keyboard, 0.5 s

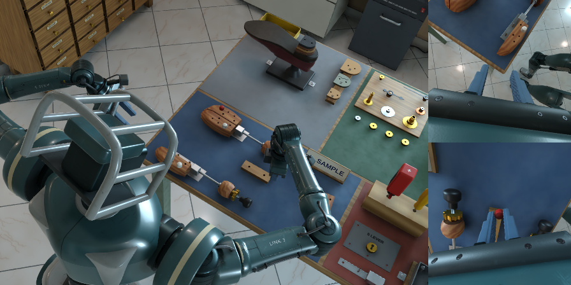R 283 1248 747, 2 100 0, -16 0 -99, 16. L -172 1163 872, 56 82 -10, -18 0 -98, 42. Base. Camera 1308, 6 82 56, 100 -8 0

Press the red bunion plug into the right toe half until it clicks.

R> d90 r21 s81 e11 x16
